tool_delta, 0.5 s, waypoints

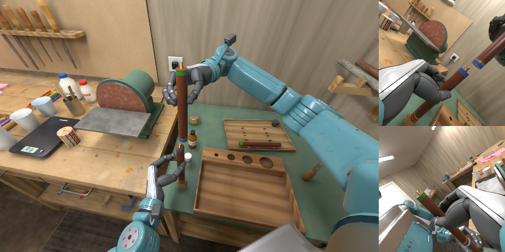R -17 191 287, -9 13 -99, -100 0 9, 18, tips 15 29 124, 20 61 125, 5 63 125. L -34 415 269, 74 9 67, 67 0 -74, 19, tips 15 -28 124, 22 -62 126, 4 -63 125. Base. Head -22 44. Camera 599, 0 69 72, 100 0 0

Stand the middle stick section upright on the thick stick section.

R497511512502500500485t502519494i500487495m500495498 L499500500500500501485t499461482i498528486m501513494 B500500500
